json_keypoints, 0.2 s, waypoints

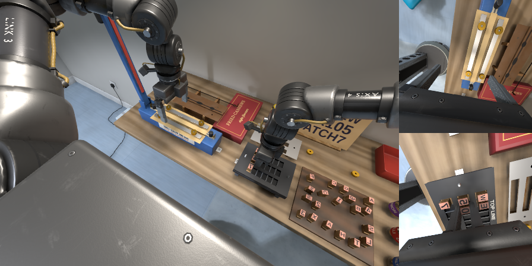R 472 -6 76, 0 -1 -100, 100 -1 0, 19. L 431 331 209, 0 0 -100, 100 -2 0, 110. Base. Camera 114 38 621, 52 31 -80, 51 -86 0
{"right": {"points": [471.9, -5.2, 195.8, 452.6, -5.8, 75.8, 491.6, -6.3, 75.8]}, "left": {"points": [430.6, 330.4, 329.1, 495.5, 329.1, 209.1, 365.5, 331.9, 209.1]}, "base": [0.0, 0.0, 0.000]}

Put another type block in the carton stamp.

{"right": {"points": [471.5, -4.3, 196.0, 461.6, -4.5, 76.0, 481.6, -4.7, 76.0]}, "left": {"points": [431.1, 330.5, 328.9, 496.0, 329.1, 208.8, 366.0, 331.9, 209.0]}}
